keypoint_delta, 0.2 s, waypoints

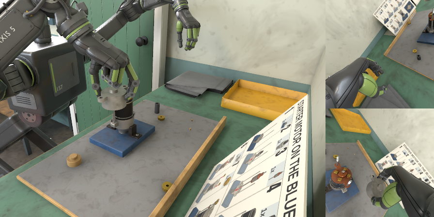R -105 212 484, 0 100 0, 100 0 -4, 50, tips 15 14 124, 24 80 125, 6 80 126, -10 43 56, -22 42 51. L 100 188 944, 0 100 1, -56 0 83, 33, tips 15 -23 125, 24 -70 125, 6 -71 125, -10 -40 66, -22 -39 59. Base. Camera 427, 2 46 89, 100 -5 0

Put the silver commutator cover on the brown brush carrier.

R500457529516500501485500501t500522496i499491499m500485497r500500500l500500500 L500500500503500497497500504t500500500i500500500m500500500r500499499l500500499
